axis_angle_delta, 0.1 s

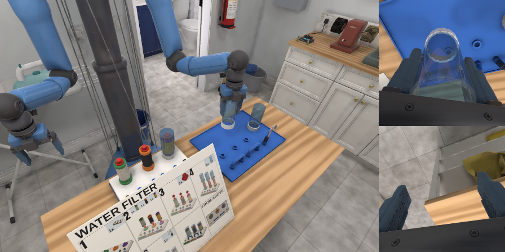R 351 -343 148, 0 0 -100, 0 100 0, 94. L 483 364 182, 6 -1 -100, 30 95 1, 57. Base. Camera 973 -104 727, -63 35 -70, 47 88 2

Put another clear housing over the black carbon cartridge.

right position: 0.0 0.0 0.0
left position: -0.6 -3.4 2.1; rotation: -0.08 -0.44 0.89 8.9; gripper: 5.2
base: 0.0 0.0 0.0
